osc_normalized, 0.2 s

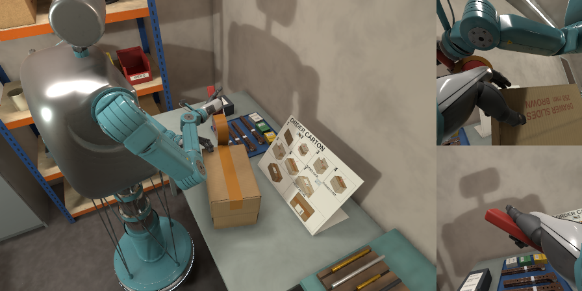R 508 55 1067, 60 70 -38, 80 -49 36, 0, tips 65 97 78, 22 41 76, 5 41 69. L 323 -116 951, 9 -93 -36, -58 24 -78, 75, tips 15 -2 125, 21 -92 126, 4 -92 125. Base. Camera -73 -821 1795, 40 60 -70, 82 -57 -2

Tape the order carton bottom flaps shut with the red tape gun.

[-0.048, -0.113, 0.143, 0.189, -0.078, 0.006, 1.00, 0.000, 0.000, 0.000, 0.000, 0.000, 0.000, 0.000, 0.000, 0.000, 0.000, 0.000, 0.000, 0.000, 0.000, 0.000, -0.25, 0.000, 0.000, 0.000, 0.000, 0.000, 0.000, 0.000, 0.000, 0.000, 0.000, 0.000, 0.000]
